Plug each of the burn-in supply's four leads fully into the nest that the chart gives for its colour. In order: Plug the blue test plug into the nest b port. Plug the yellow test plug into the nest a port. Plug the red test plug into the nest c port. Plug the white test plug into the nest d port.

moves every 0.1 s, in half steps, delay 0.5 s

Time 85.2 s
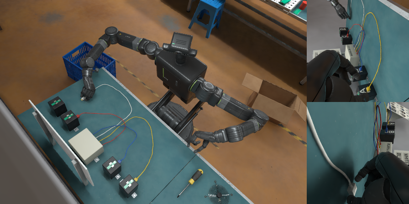C554 R424801463452570448573500432014t515526625i515567626m507543574r490541565l478540560e460761572 L580760364449571451570500429016t515475624i515431625m506457574r490460566l478461559e677754407

Rt501508497i502492497m500501499r500500499l501500499
Rt501514495i502487495m500500497r500500497l501500497
Rt501515495i502486495
Rm500500497r500500497l501500497
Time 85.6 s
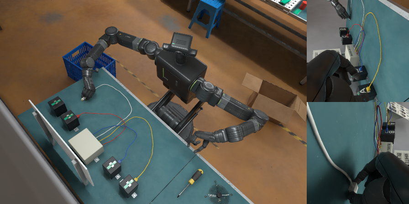C554 R424801463452570448573500432006t515531625i515561626m507543574r490541565l478540560e460761572 L580760364449571451570500429016t515475624i515431625m506457574r490460566l478461559e677754407

Rt502514496m500500497r500500497
Rm500500497l500500498
Rm500500497r500500497l500500498
R500492500
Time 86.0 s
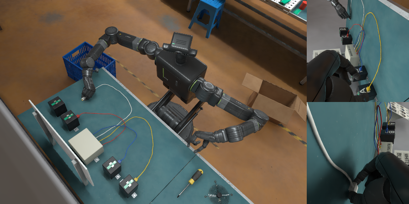C554 R424801463452570448573500432004t515532624i516560625m507543572r490541563l479540557e460761572 L580760364450571451570500429016t515475624i515431625m506457574r490460566l478461559e677754407

R500482500500502500500m500500497r500501497l500501498
R497464499
R491448497m500500497l500501498
R474440488500502500500r499501499
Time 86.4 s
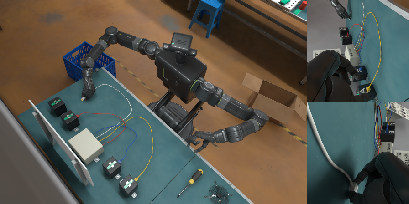C554 R424801463452570448573500432005t515532624i516560625m507544568r490540560l479540554e460761572 L580760364449571451570500429016t515475624i515431625m506457574r490460566l478461559e677754407

R450440475500504500500
R439448468m500501499r500501499l500501499
R443460470500504500500
R455472479
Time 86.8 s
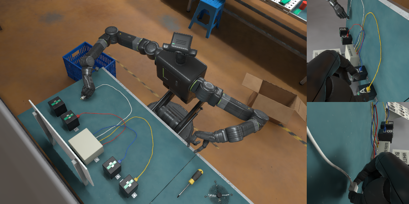C554 R423795462451570449572500431005t515532624i516560625m507544565r490541557l478541552e460760572 L580760364449571451570500429016t515475624i515431625m506457574r490460566l478461559e677754407

R467480486e487492468
R479484490500502500500
hold
hold
